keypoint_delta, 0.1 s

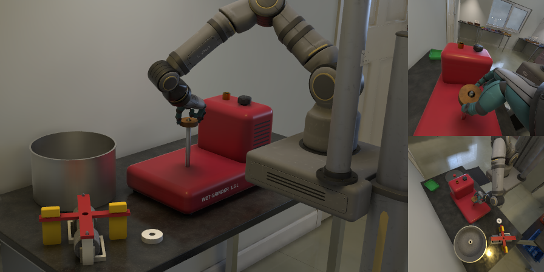R -22 511 1594, -17 86 48, 94 0 33, 29, tips 13 11 105, 12 67 105, 5 37 53. Base. Camera 731, 1 33 94, 100 -4 0

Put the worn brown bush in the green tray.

R500457506514500504485500495t502535490i505466489m500500500 B500500500
